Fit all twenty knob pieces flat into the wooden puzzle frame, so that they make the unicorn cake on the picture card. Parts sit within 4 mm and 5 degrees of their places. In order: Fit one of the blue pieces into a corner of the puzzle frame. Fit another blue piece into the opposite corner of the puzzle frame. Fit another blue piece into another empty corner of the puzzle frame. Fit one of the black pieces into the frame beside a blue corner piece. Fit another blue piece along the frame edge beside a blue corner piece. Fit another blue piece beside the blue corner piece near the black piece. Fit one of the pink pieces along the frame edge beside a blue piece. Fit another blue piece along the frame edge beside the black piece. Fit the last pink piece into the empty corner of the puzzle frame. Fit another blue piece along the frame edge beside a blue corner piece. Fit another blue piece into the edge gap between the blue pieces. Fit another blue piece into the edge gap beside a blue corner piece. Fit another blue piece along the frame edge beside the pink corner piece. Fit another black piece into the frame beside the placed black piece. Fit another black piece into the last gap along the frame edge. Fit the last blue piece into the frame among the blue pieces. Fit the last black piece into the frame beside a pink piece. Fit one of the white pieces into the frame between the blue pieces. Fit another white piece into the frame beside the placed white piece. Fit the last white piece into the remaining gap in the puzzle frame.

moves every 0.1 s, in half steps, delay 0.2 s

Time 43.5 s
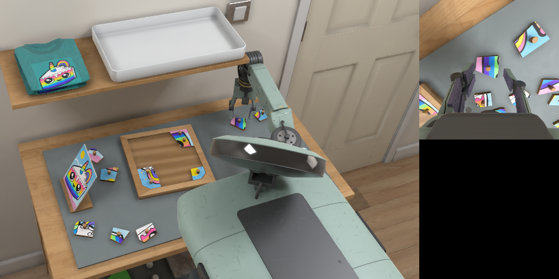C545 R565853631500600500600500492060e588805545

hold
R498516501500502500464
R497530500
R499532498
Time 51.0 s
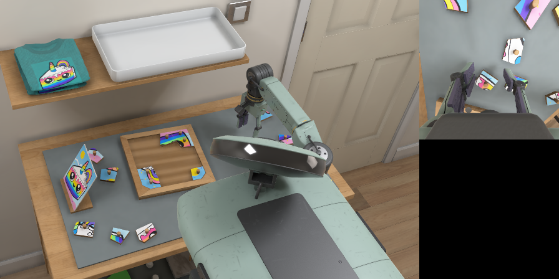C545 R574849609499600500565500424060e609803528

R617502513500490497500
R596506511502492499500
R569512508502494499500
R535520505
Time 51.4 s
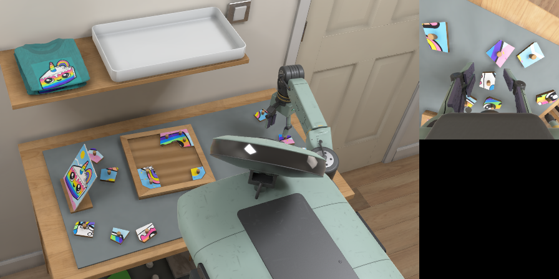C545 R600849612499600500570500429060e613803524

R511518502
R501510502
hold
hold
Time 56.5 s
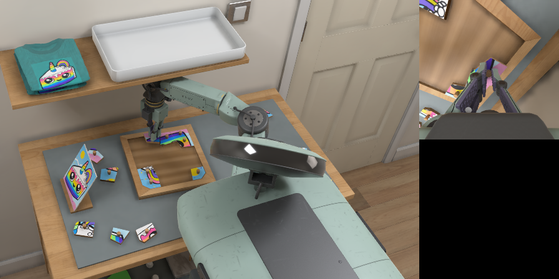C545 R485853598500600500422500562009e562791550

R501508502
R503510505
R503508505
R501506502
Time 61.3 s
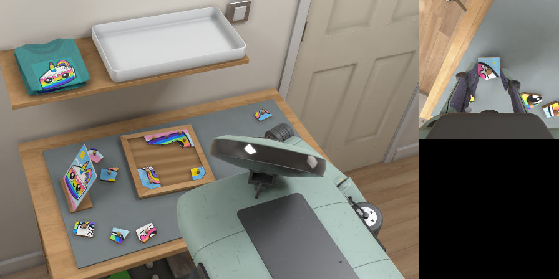C545 R583858546500600500415500553042e634801472

R500500500
hold
hold
R500498500
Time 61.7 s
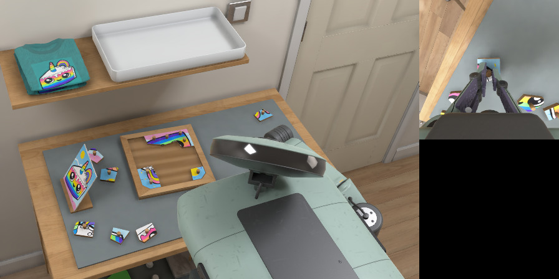C545 R582859545500600500415500553010e635802472

R500480500
R498462501500496500504
R487454509500484500500
R469458519500468500500
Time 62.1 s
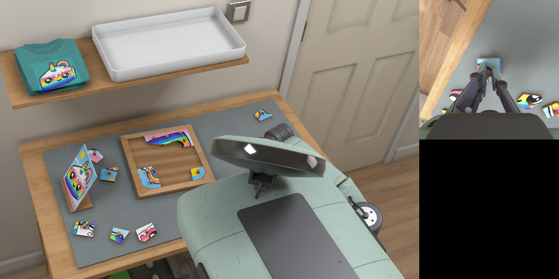C545 R582856545500600500415500553009e634801472

R445476533500444500500
R424492546500422500500
R416500551500410500500
R413500554500406500500
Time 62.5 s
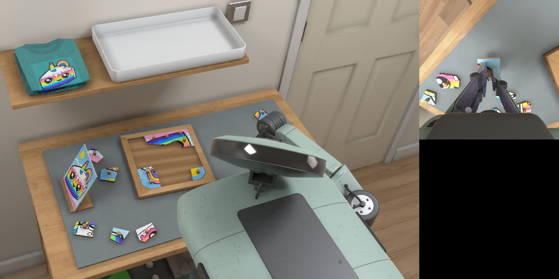C545 R573849551500600500403500523009e633798480

R411500555501406502500
R410502556501406502500
R413502554501406502500
R410500553501404502500
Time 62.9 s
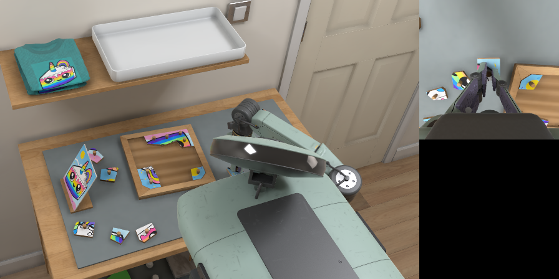C545 R555849563500600499411500455009e626800504

R411500555501404502500e434488580
R413500554500406500500e430482574
R416498551503410500500
R420500549501414502500
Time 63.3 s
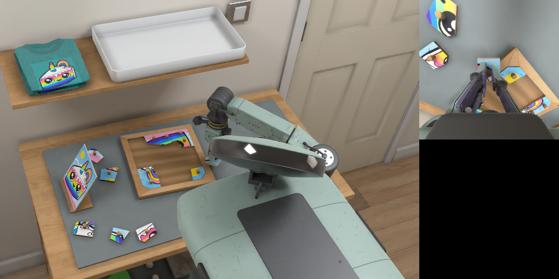C545 R535849574500600499463499407009e612801525

R432502543501426502500
R453506530503446500500
R471514518503468500500
R489522508501488502500
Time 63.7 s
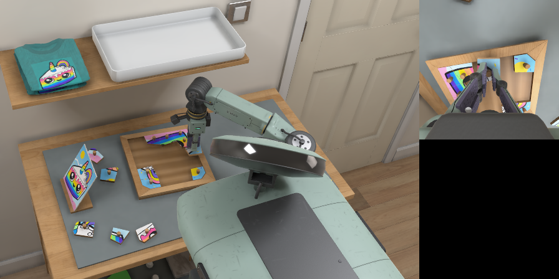C545 R519849584500600499521499402009e597802538

R497516502
hold
R502500499500500500500
hold
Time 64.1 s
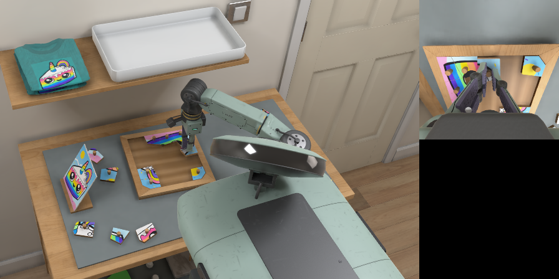C545 R516853586500600500530500405009e594804541

hold
R500502500
R500506500
R500508500
R500508500
R502510503
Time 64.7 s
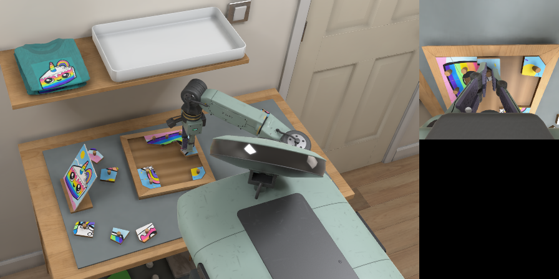C545 R517853585500600500530500405009e594804541

R502510506
R501508504
R500506500
hold
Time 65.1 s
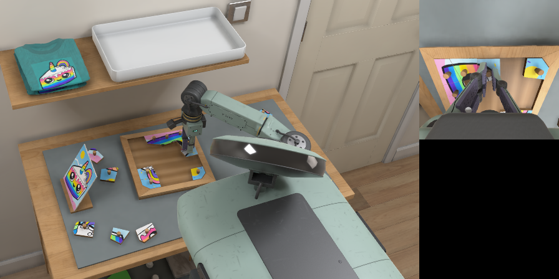C545 R517855586500600500530500405009e594805541

hold
hold
R500500500500500500510
R500498500
R500478500
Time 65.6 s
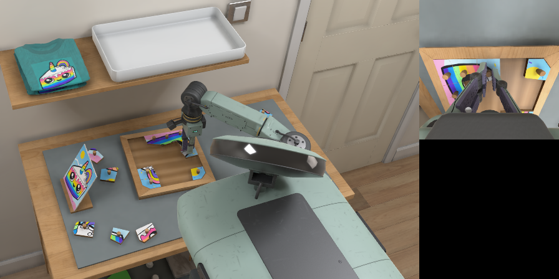C545 R517856586500600500530500405009e594806541

R497460500500500500540
R482464498500498500540
R462482498500500500537
R425494494
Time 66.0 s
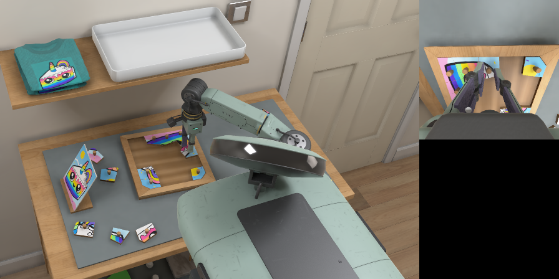C545 R517851586500600500530500405023e594803541

R395498490
R376500487
R373500486502500499500
R374500488
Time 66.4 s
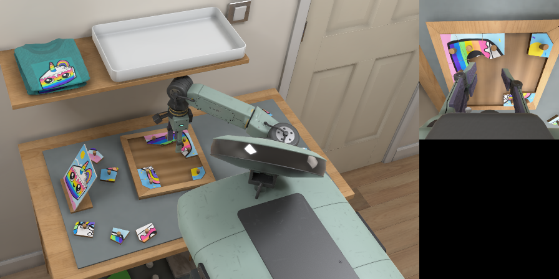C545 R502849585500600499530500405056e583801547

R370500486
R373502486
R374500488
R373500489
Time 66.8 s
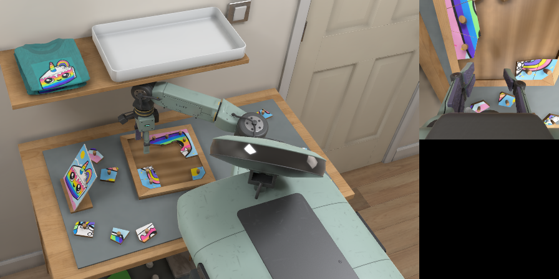C545 R474849582501600500530499405060e559799553

R380502489
R397504489
R421508492
R453516496
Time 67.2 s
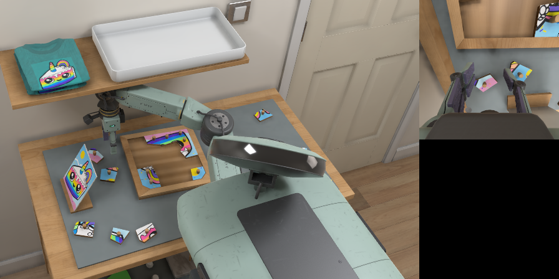C545 R447849579501600499530499405060e532799553

R483522500
R497516502
hold
hold
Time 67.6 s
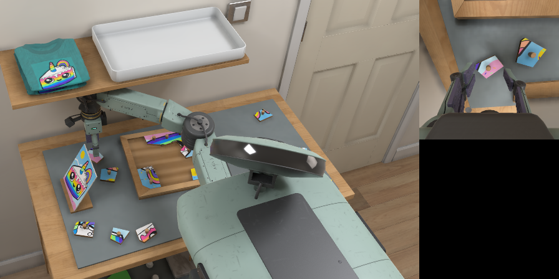C545 R435852578501600500530500405060e521801551

hold
R500514500500500500464
R500528500
R500532500
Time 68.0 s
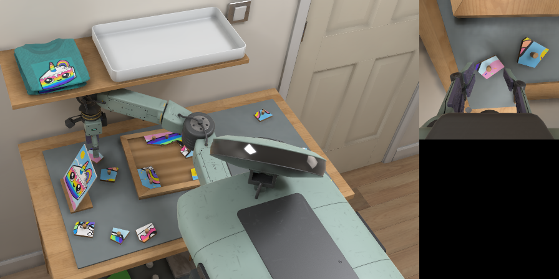C545 R435853578500600500530500405060e521801551

R500524500500500500460
R500512500500500500460
R501504502500500500467
hold
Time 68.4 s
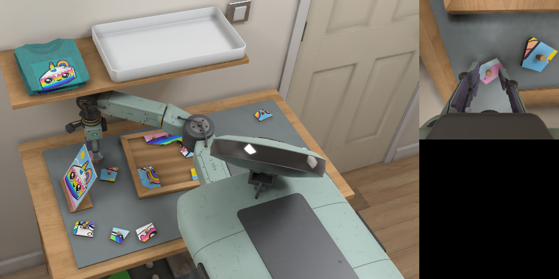C545 R435859578501600500530500405035e521804552

R500500500
hold
hold
hold
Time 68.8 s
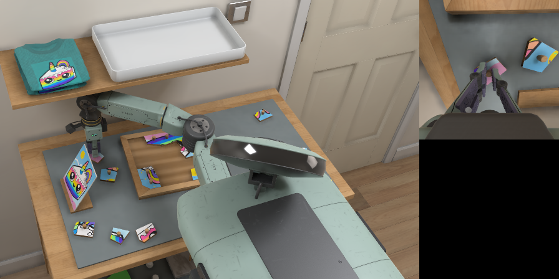C545 R435859578501600500530500405010e521804552

R500496500
R500482500
R503464500
R507454503501512502500
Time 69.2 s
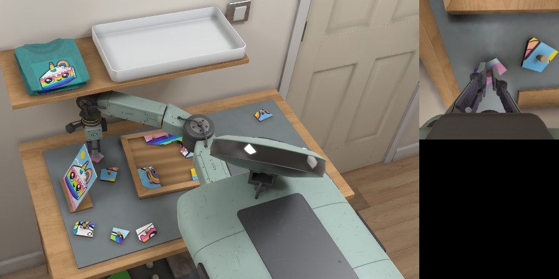C545 R435858578501600500530500405010e521804552

R515454507500528500500
R528472512498550501500
R540490519500572500500
R548500520500582500500
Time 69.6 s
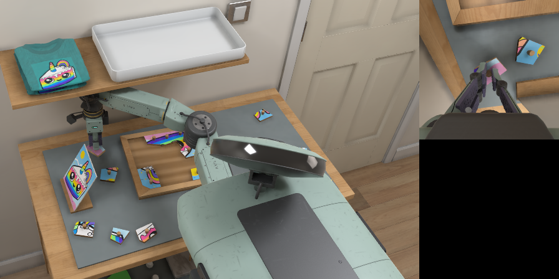C545 R437849579500600500516500401010e522800551

R548500520500586500500e543500509
R551500521500590500500
R549502522497590500500
R549500522499590498500
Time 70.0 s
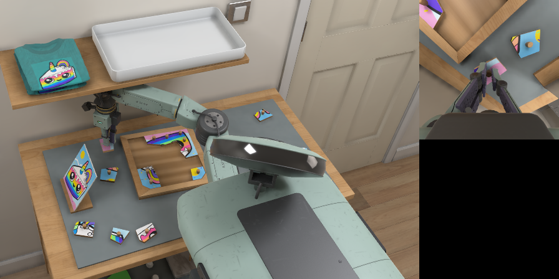C545 R448849583500600500455500410010e531798553

R549500522500590500500
R550500519500590500500
R549500522500590500500
R547500521500586500500
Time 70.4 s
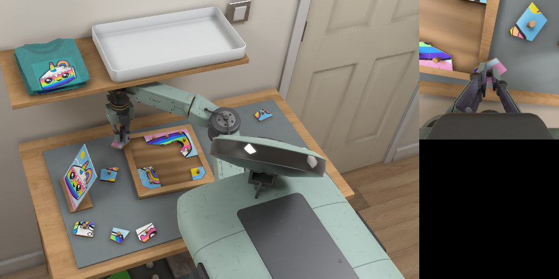C545 R458849588500600500410500457010e540797553

R543500519500578500500
R536502514499566498500
R527506511499548498500
R515516507502528499500
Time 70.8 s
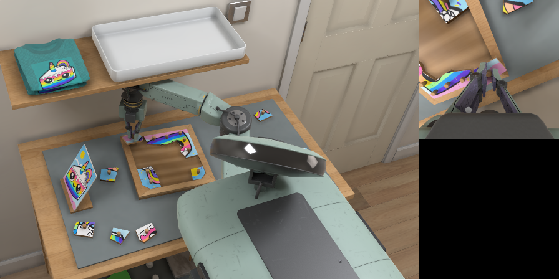C545 R468849592500600500402500518010e549794553

R507520503500512500500
R503514500
hold
hold
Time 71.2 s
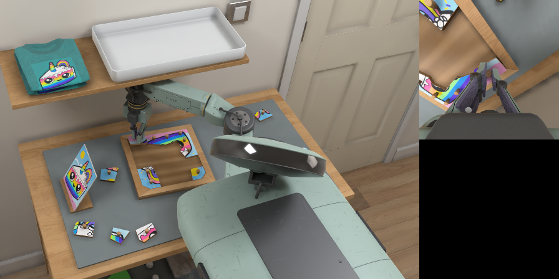C545 R471852593500600499406500535010e552795553

hold
R500502500501504502500
R498506501501510502500
R498510501500510500500
R500510500
R498510501
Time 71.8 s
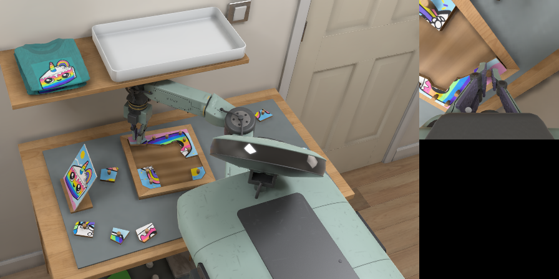C545 R471853593500600500408500539010e552795553

R498508504
R496508505
R497506502
R498506501
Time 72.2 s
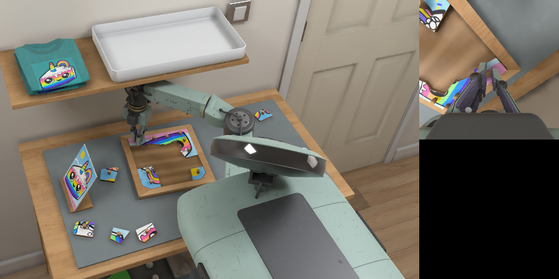C545 R471855594500600500409500540010e552796553

hold
hold
R500500500
hold
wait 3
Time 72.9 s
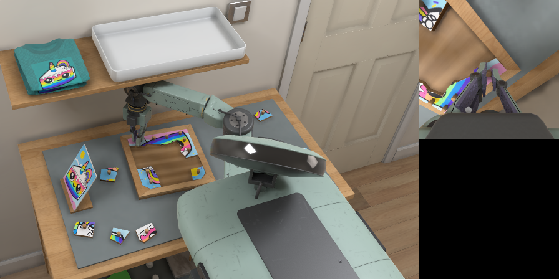C545 R471856594500600500409500540010e551796553

hold
R500500500500500500510
hold
hold
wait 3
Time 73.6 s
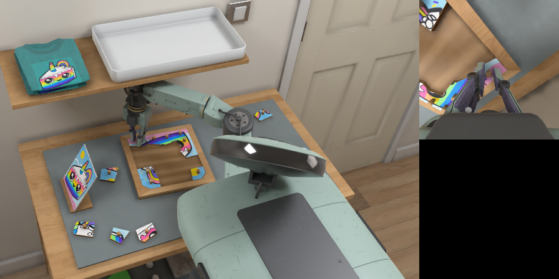C545 R471856594500600500409500540019e551797553

R500488500
R500468500
R508460504502500499540
R524472510
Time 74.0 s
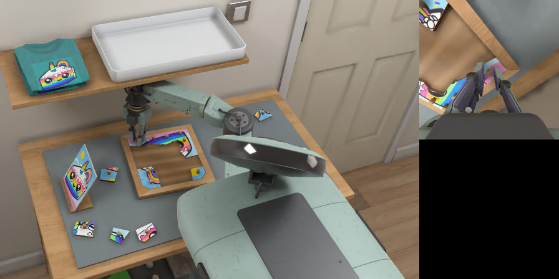C545 R471854594500600500409500540020e551796553

R556486524500502500500
R589496540498504501500
R613498550500504500500
R619500551500504500500
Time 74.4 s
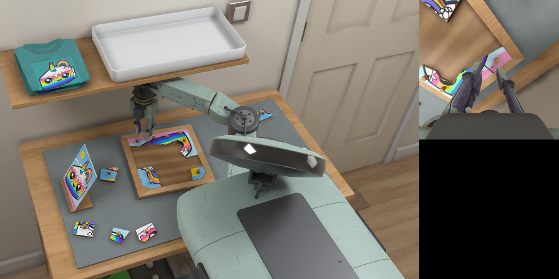C545 R479849598500600500409500541035e555793552

R623500553500504500500
R620500553500504500500
R623500553
R617500552500504500500
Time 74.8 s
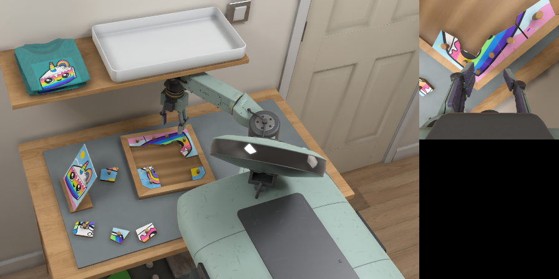C545 R505849609500600500410500544060e571793549

R621500554
R620500553500504497500
R620500553500504497500
R619502551500504500500
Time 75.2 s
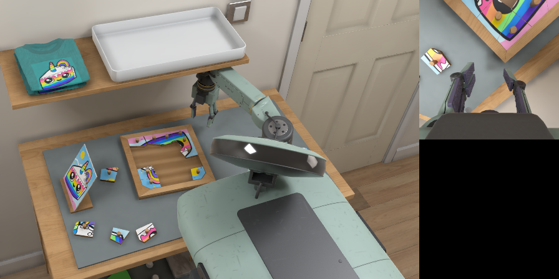C545 R531849620499600500411499546060e581795546

R610502550500504500500
R596500543502504499500
R567504529
R540512519
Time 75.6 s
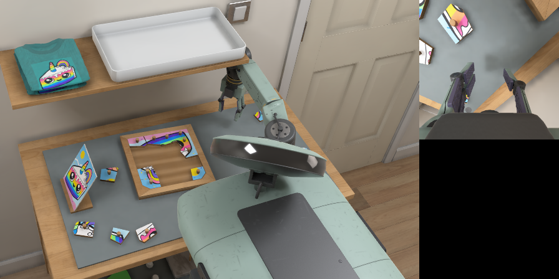C545 R556849631499600499413499549060e583797545

R514514510
hold
R500502500
hold
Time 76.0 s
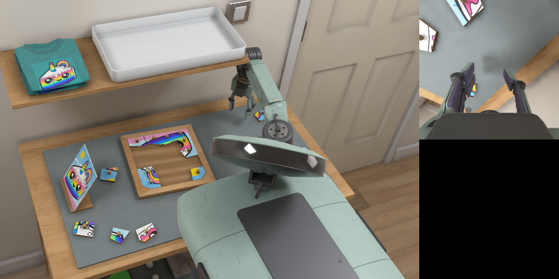C545 R563851635499600500413500549060e582799546

hold
B500498500
B500491500
B500482500
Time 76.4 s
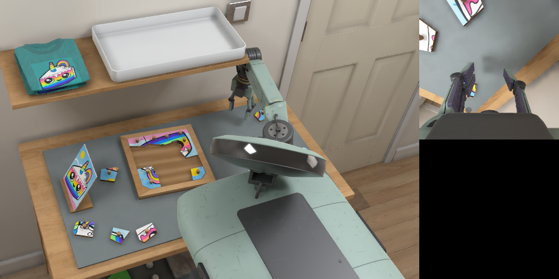C545 R563851635500600500413500549060e582799546

B500473500
B500468500
B500465500
B500465499
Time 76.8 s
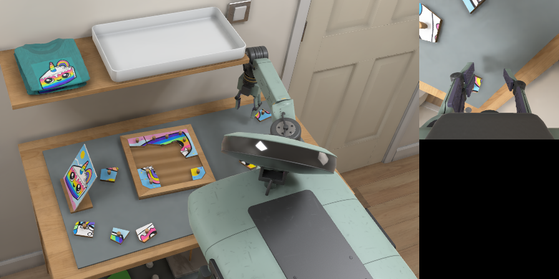C545 R571851638500600500413500549060e588799549

B500468499
B500474500
B500483500
B500492500
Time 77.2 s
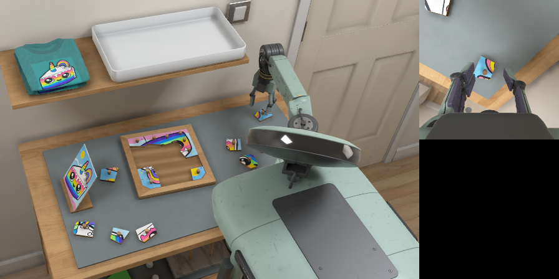C545 R585851644500600500413500550060e602799555

hold
hold
hold
hold
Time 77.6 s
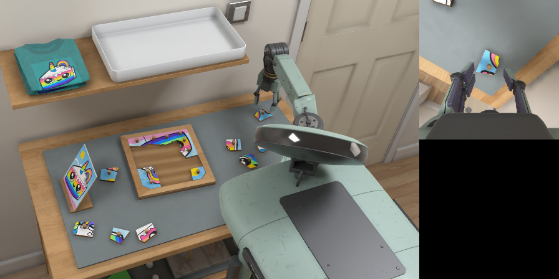C545 R588851645500600500413500549060e607799557

hold
R500518500500500500464
R500534500
R501538502
R501530502500500500460
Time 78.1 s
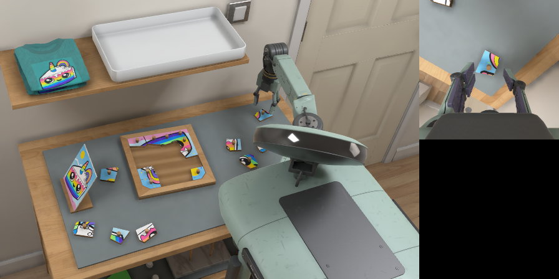C545 R588852645500600500413500549058e607800557

R500518500500500500462
hold
hold
hold
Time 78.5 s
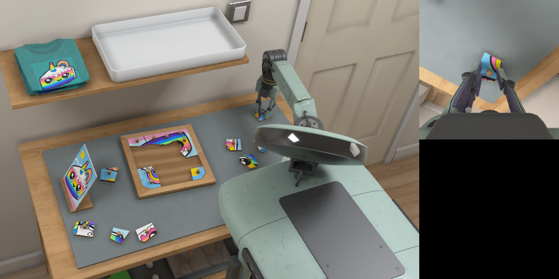C545 R588859645500600500413500549027e608803557

hold
R498496501
R497480500
R497462495
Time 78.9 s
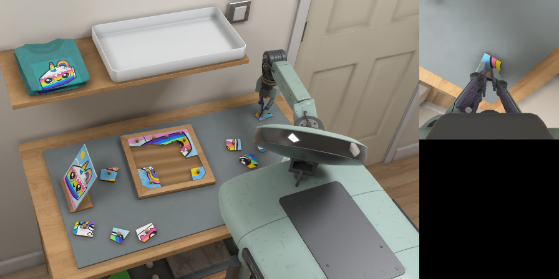C545 R588859645500600500413500549010e608803557

R485454481500502500500
R468458464
R443474440500504500500
R423490417498508501500
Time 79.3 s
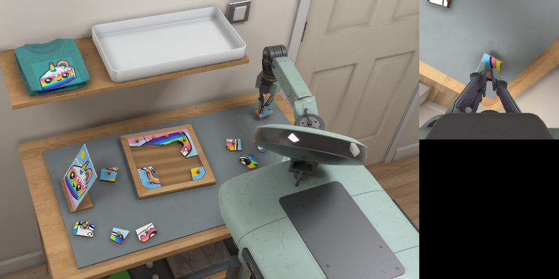C545 R586852643500600500413500550010e608799556

R414498409498510501500
R409502405497508502500
R410502407497508502500
R410500407497508500500
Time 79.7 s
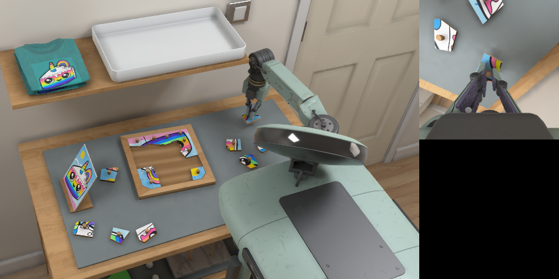C545 R571849627500600501416500554010e617794549

R412500405497508500500
R413500407498510501500
R410500407498510501500
R407500406498508501500e479502515
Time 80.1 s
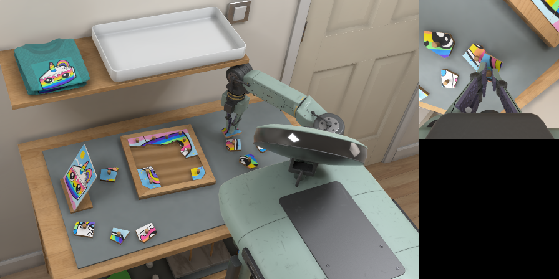C545 R552849607501600501419500559010e619789547

R409500405498508501500e476520524
R411500408498508501500e466508524
R410500409498508501500e453490523
R407500406498508501500e445502529
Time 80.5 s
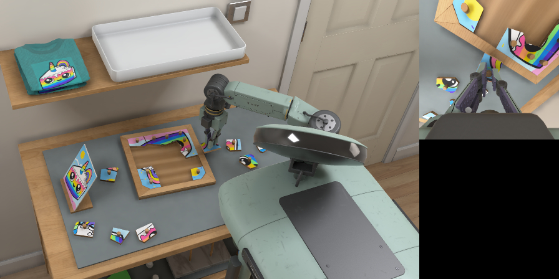C545 R533849587501600501423500564010e615788549

R411500408498508501500e441516534
R415500410498508501500e431508531
R428502426498508501500
R444506441
